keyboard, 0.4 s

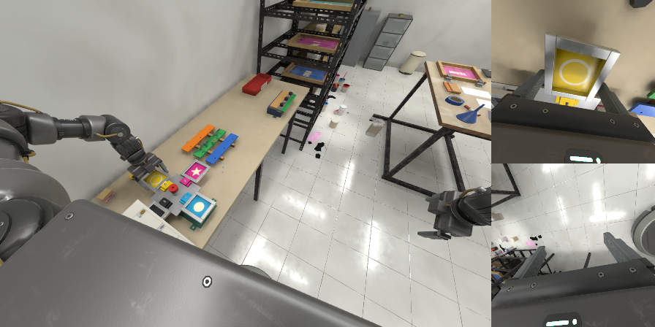R 590 524 193, 24 94 24, -48 33 -81, 110. L -414 642 415, 15 98 -9, 52 0 86, 99. Base. Head 20 52. Camera 727, 0 78 62, 100 0 0

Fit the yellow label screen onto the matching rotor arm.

L> s1 z11
